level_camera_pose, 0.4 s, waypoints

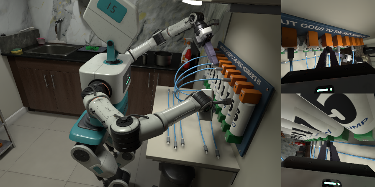R 367 462 711, 53 54 65, -9 80 -59, 13. L 386 276 849, 34 73 -59, -12 -59 -80, 13. Base. Camera 582, 2 48 88, 100 -4 0
R592616428553554565491580441013 L596569462534573441488441420013 B500500500

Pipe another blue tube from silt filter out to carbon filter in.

R591616428552554566492580441028 L596569462534573441488441420028 B499500500
